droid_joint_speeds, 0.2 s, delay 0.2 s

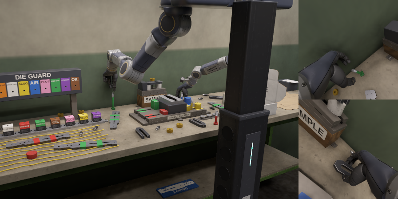R joints 39 53 -98 57 40 -31 33, 605 -207 16, 0 0 -100, 99 15 0, 34, tips 15 22 124, 24 71 125, 6 71 125, -10 40 61, -21 40 55. L joints 26 48 -37 54 29 -57 -4, 674 254 139, 1 0 -100, -99 13 -1, 51, tips 15 -14 124, 24 -80 125, 7 -79 125, -10 -41 66, -22 -39 59. Torso joints 747. Base. Camera -849 816 518, 85 -45 -27, -47 -88 1

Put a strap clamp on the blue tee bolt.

[0.23, 0.23, -0.04, 0.64, -0.07, -0.45, 0.28, 0.79, 0.000, 0.000, 0.000, 0.000, 0.000, 0.000, 0.000, 0.000, 0.000, 0.000, 0.005, -0.008, -0.002, -0.001, -0.005, 0.00, 0.00, 0.00, 0.01, 0.00, 0.00, 0.00, 0.42, 0.000, 0.000, 0.000, 0.000, 0.000, 0.000, 0.000, 0.000, 0.000, 0.000, 0.000, 0.000, 0.000, 0.000, 0.000, -0.001, 0.000, 0.000, 0.00]
